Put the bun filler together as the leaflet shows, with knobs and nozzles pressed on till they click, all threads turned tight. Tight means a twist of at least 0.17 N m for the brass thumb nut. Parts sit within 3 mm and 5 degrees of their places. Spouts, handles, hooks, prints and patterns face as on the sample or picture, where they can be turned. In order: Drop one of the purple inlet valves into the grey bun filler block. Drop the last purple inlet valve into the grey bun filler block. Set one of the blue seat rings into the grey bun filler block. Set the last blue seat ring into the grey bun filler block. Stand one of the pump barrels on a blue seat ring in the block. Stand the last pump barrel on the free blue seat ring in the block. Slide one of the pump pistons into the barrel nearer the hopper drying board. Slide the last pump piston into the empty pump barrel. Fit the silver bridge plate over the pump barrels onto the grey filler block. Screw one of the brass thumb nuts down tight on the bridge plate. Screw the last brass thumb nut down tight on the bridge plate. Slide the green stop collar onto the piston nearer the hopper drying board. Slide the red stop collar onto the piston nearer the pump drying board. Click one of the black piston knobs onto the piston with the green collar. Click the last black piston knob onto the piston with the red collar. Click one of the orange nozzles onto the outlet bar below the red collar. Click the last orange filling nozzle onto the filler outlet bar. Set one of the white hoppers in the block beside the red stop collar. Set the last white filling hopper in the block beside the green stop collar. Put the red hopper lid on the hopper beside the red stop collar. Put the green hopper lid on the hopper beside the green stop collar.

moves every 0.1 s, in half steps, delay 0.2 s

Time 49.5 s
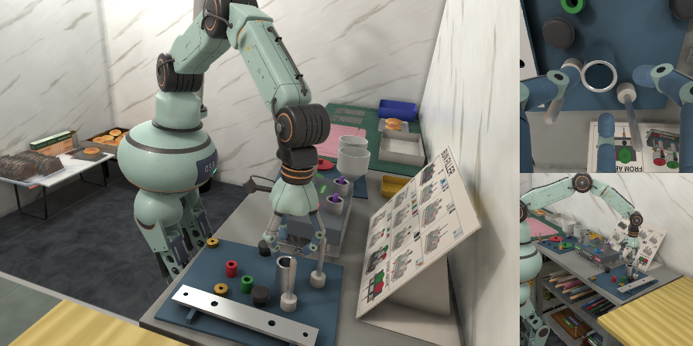C524 R519605395499600501573500569055t500465646i531518647m469518646e483501462

hold
hold
R500516500
R500530500
R502536501
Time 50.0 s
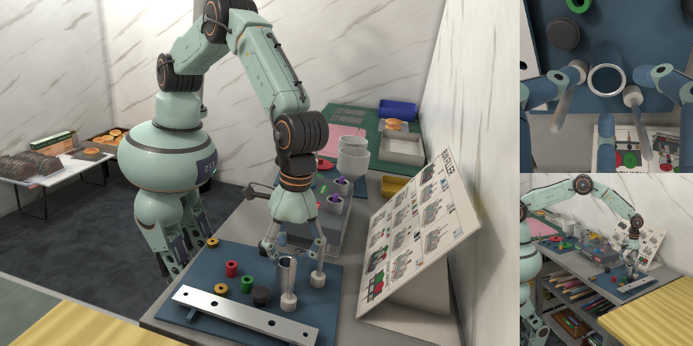C524 R519607394500600500573500569055t500465646i531518647m469518646e483503461

R501534503
R499530502
R500524500
R500512500
hold
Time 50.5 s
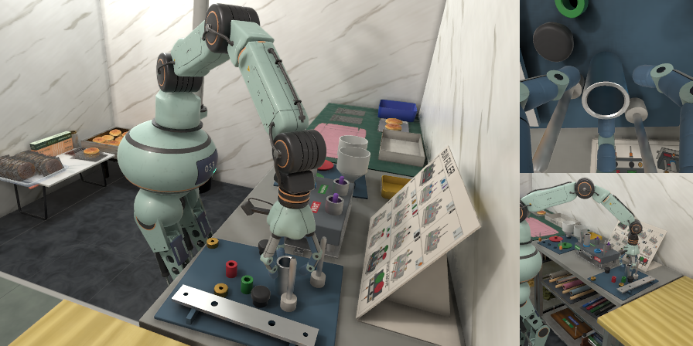C524 R519616395500600500573500569055t500465646i531518647m469518646e484507460

hold
R500502500t500505500i494497500m505497500
R501504498t500501500i497499499m502499500
Rt500505499i493496498m506496499
Rt500504500i496497500m504498500
hold
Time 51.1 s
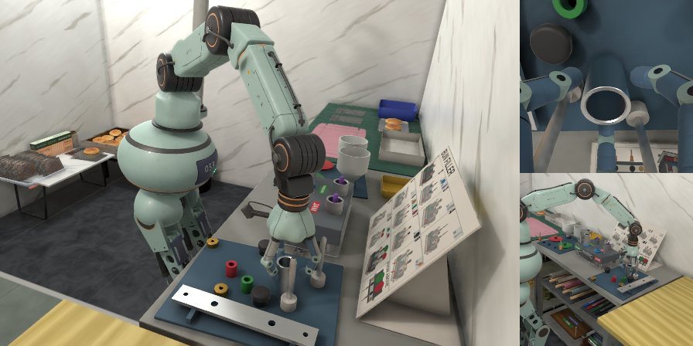C524 R519617394500600500573500569049t500467646i528516646m472516646e485508459

Rt500503501i498499501m503498501
Rt500504500i497499500m503498500
Rt500503499i495498498m504498498
Rt500506497i490495496m509495496
R500498500t500510496i486492494m513493494
